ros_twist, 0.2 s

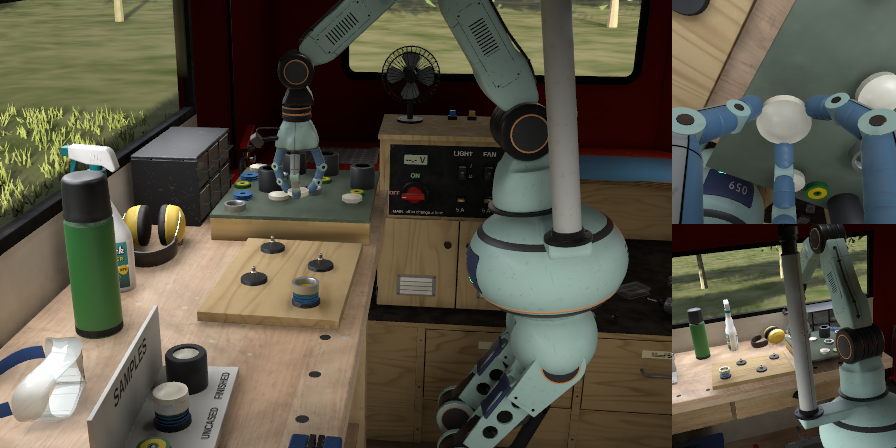R 438 58 111, 0 -1 -100, 4 -100 1, 40, tips 0 -28 146, 24 14 146, -24 14 146. Base. Camera 184 1693 609, 10 -94 -33, -99 -11 0

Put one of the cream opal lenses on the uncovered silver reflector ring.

twist: {linear: {x: -0.035, y: 0.202, z: 0.095}, angular: {x: 0.00, y: 0.00, z: 0.00}}
gripper: {position: 0.025}
thumb: {thumb_x: 0.000, thumb_y: 0.000, thumb_z: 0.000}
index: {index_x: 0.000, index_y: 0.000, index_z: 0.000}
middle: {middle_x: 0.000, middle_y: 0.000, middle_z: 0.000}
cmd_vel: {linear: {x: 0.000, y: 0.000}, angular: {z: 0.00}}
